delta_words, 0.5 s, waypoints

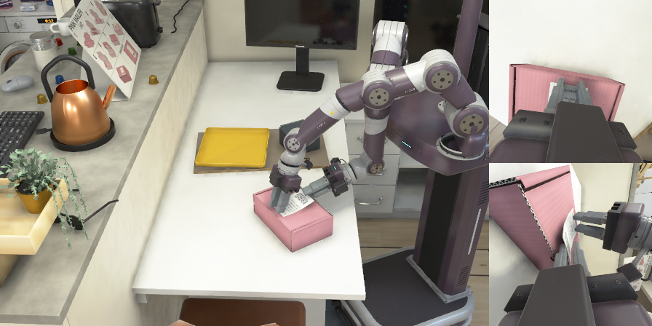R 143 1065 1394, -92 33 -23, -29 -94 -17, 13. L 46 1071 1345, -27 95 -15, -49 0 87, 26. Base. Camera 1164, -3 56 83, 100 5 0

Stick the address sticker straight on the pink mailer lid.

R right 28 down 5 away 30 tipnear 6 ccw 21 tipright 3 L right 1 down 3 near 1 tipaway 0 close 1 B500500500
